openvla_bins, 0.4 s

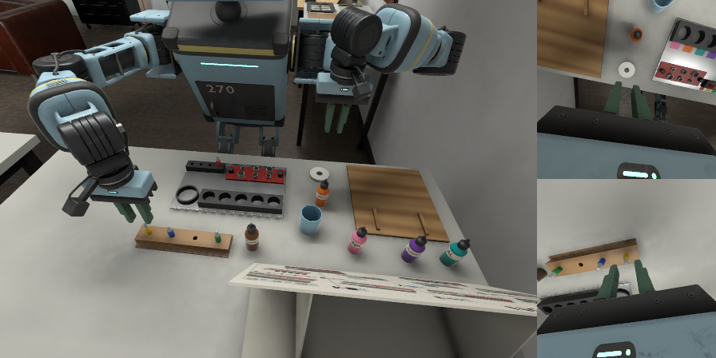R -280 82 555, -1 71 71, -100 -7 6, 28. L 159 -128 625, -1 70 71, -99 -8 6, 18. Base. Camera 543, 2 -70 -71

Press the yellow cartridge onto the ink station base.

129 141 142 128 128 128 66 128 128 128 128 128 128 42 128 128 128
